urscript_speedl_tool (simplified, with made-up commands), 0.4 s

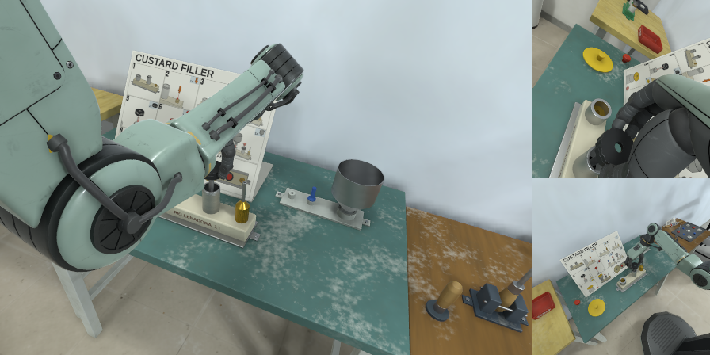R -77 377 551, 0 100 0, -81 0 59, 46, tips 20 23 149, 31 88 150, 8 88 150, -14 51 68. Camera 545, 7 58 81, 99 -11 0

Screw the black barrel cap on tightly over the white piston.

speedl(in_tool([0.002, -0.001, 0.016, 0.00, 0.00, 0.00]), a=5)
rq_move(187)
set_thumb([0.000, 0.000, 0.000])
set_index([0.000, 0.000, 0.000])
set_middle([0.000, 0.000, 0.000])
set_ring([0.000, 0.000, 0.000])
